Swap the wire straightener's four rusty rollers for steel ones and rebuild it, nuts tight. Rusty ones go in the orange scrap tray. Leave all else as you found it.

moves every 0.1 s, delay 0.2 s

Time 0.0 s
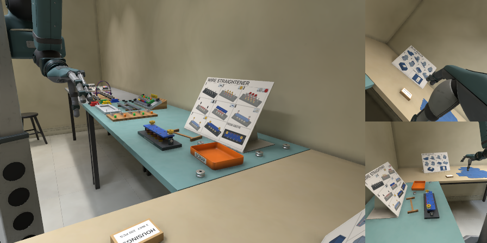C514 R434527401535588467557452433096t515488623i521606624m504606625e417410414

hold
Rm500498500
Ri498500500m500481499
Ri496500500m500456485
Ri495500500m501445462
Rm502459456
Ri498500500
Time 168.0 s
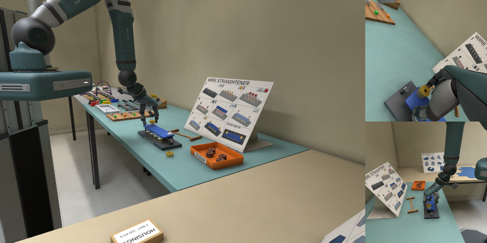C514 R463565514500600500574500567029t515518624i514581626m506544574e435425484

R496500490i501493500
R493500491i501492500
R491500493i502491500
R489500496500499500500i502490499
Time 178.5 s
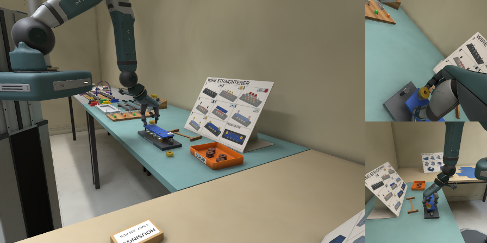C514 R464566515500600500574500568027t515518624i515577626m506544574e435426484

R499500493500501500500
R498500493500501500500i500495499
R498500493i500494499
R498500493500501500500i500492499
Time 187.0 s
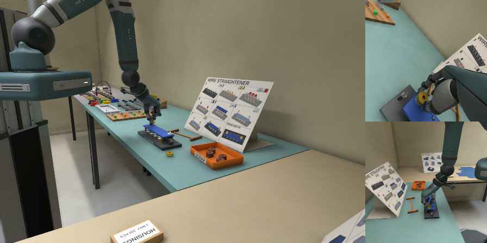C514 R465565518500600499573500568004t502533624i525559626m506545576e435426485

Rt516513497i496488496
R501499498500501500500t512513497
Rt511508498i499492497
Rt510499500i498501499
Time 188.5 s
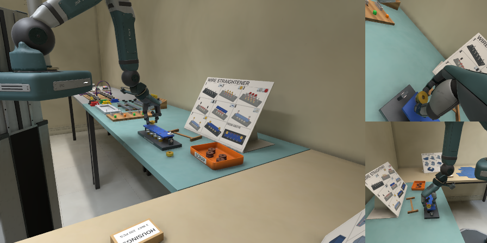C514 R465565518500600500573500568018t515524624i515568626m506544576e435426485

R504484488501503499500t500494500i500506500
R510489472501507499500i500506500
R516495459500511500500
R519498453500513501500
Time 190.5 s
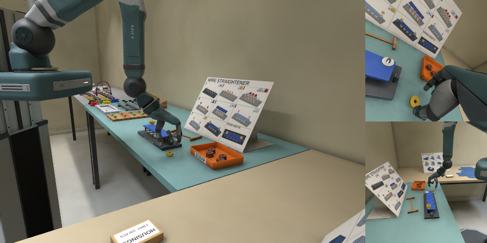C514 R490570450500600500600500506026t515519624i515575626m506544575e455429444

Rt500501500i500498500
R500505500
R500513499
R500518499
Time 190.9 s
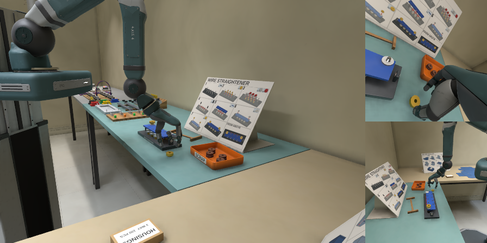C514 R490570450500600500600500506025t515519624i515574626m506544575e455430444

R500518500
R500513500
hold
hold
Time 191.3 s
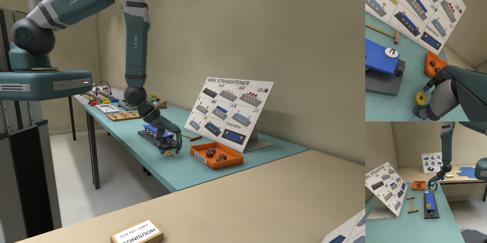C514 R490577450500600500600500506024t515520624i515573626m506544575e460436444

hold
R499500500
R499500501t500505500i500494500
hold
Rt500505500i500494500
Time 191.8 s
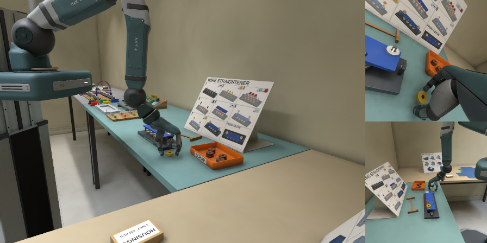C514 R490578450500600500600500506024t515520624i515573626m506544575e460438444

Rt500505500i500494500
Rt500505500i500494500
Rt500505500i500493500
Rt500502499i500496499
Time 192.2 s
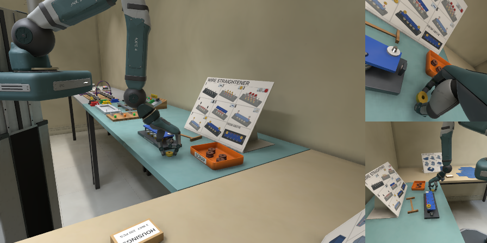C514 R490578450500600500600500506014t515526625i515566626m506544575e460438444

Rt501506498i501493497m500500498
Rt501511497i502490496m500500497
Rt501512497m500500497
R500499500i501490497m500500497
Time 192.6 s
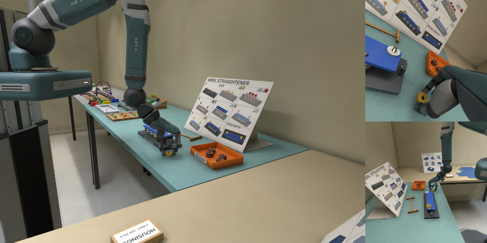C514 R490578450500600500600500506013t515526624i515563625m506544574e460438444

R500492500m500500497
R500483500m500500497
R499472501m500500497
R499465504500499500500
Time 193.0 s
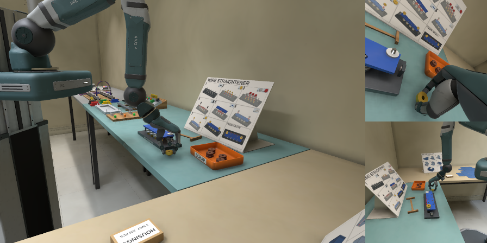C514 R490576450500600500600500506012t515527624i515563625m506544570e460436444

R499464513500496500500m500500497
R500467524500493500500
R499478536500490500500m500500497
R499488545500488500500
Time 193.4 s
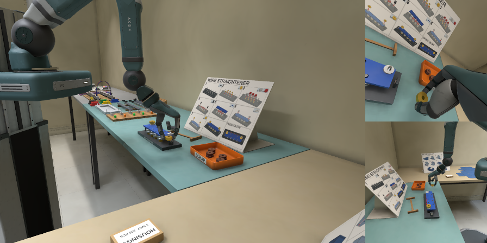C514 R489562454500600500599500510012t515527624i515563625m507544567e451424445

R499496548500488500500m500501497
R499501545500489500500
R498508532500492500500
R498512518500496500500
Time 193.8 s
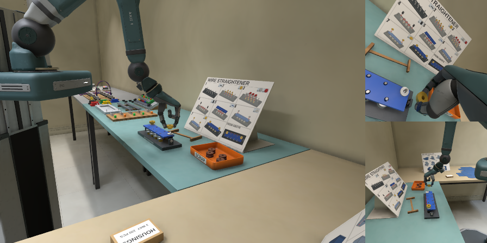C514 R490557472501600500596499527012t515527624i515563625m507545563e444419454

R499509508
hold
hold
R500500501500500500500
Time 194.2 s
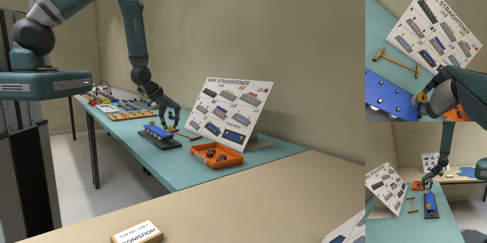C514 R489561478500600500595500532012t515527624i515563625m507545563e446422460

hold
R501502500
R501504500
R500505500
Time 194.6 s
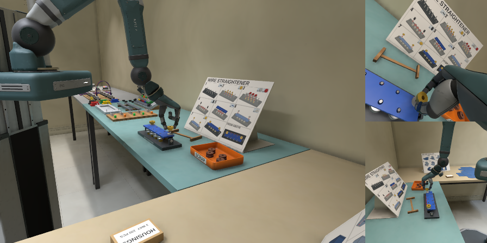C514 R489561479500600500595500532012t515527624i515563625m507545563e446422460

R500505500
R500504500
R500502500
R500501500t500510498
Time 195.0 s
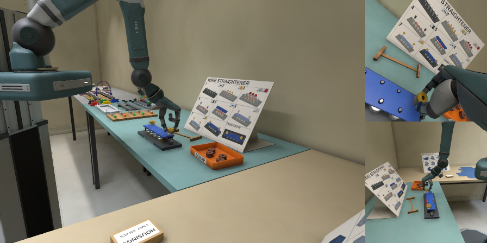C514 R490563479500600500595500532012t515527624i515563625m507545563e448424460

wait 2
Rt500506499i501495499
Rt500501500i500499500
Rt500498500i500502500
Rt500496500i500504500
Rt500491500i500510500m500500502
Ri500510500m500499505
Rt500496500i500507500m500499506
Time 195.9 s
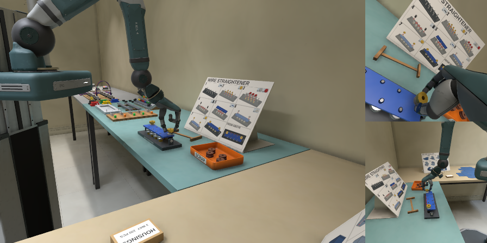C514 R490564479500600500595500532016t515524624i515565625m507545563e448425461

Rm500500506
Rm500500506
Rm500499505
hold
